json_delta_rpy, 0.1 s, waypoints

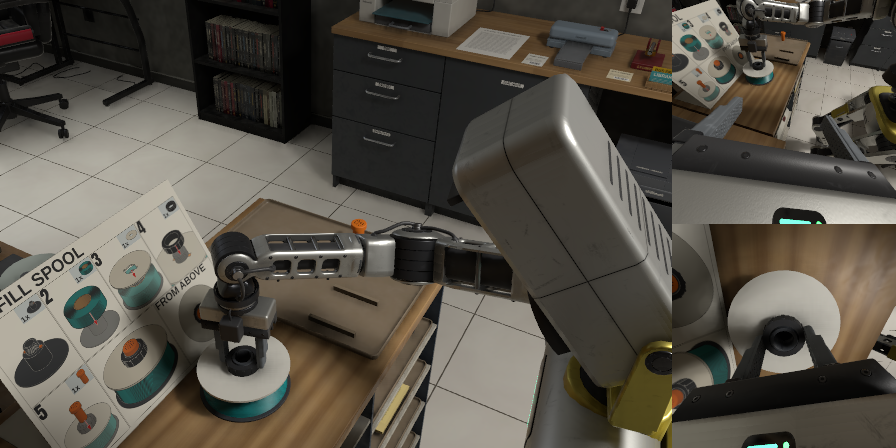R 558 -131 874, 0 0 -100, -98 -18 0, 54. L 345 276 1072, 17 -88 -44, -98 -10 -18, 110. Base. Camera 143 504 1675, 30 -76 -58, -92 -38 2

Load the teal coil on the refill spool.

{"right": {"position": {"x": 0.0, "y": 0.0, "z": -0.5}, "grip": 0.60}, "left": {"position": {"x": 1.1, "y": -0.6, "z": -0.2}, "rotation": {"roll": 0.0, "pitch": 0.1, "yaw": 0.0}}, "base": {"forward": 0.4, "left": 0.0, "turn_left": 0.0}}
